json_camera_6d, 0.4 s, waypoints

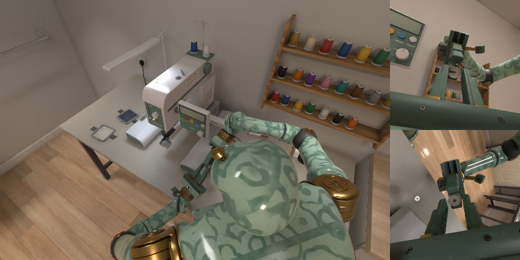R 59 138 859, -52 83 20, -53 -13 -84, 26. L 41 168 866, 52 -83 -22, 65 55 -52, 22. Base. Camera 1014, -1 -67 -74
{"right": {"position": [0.059, 0.138, 0.859], "rotation": [0.671, 0.547, -0.502, -0.527, -0.126, -0.841], "gripper": 0.026}, "left": {"position": [0.041, 0.168, 0.866], "rotation": [-0.552, -0.123, -0.824, 0.655, 0.548, -0.521], "gripper": 0.022}, "base": [0.000, 0.000, 0.000]}

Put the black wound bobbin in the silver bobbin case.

{"right": {"position": [0.063, 0.132, 0.856], "rotation": [0.673, 0.544, -0.501, -0.526, -0.124, -0.841], "gripper": 0.026}, "left": {"position": [0.041, 0.168, 0.867], "rotation": [-0.552, -0.123, -0.825, 0.655, 0.548, -0.520], "gripper": 0.012}, "base": [0.000, 0.000, 0.000]}
